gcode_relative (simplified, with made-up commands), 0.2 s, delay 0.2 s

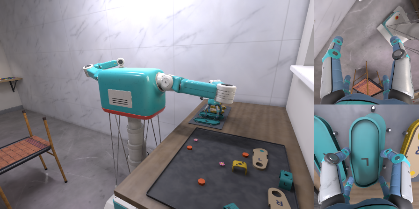R 289 -491 38, 0 -1 -100, 68 -74 1, 93, tips 0 -54 124, 47 0 123, 0 52 123, -55 0 123. L 340 376 187, 0 0 -100, 0 -100 0, 126, tips 0 73 123, 73 0 123, 0 -73 123, -73 0 123. Base. Camera -852 -707 509, 81 48 -33, 50 -87 -5

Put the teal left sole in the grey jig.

T1 G91 G1 X4.7 Y3.0 Z-2.2 A0.0 B0.0 C-0.5 S78.1
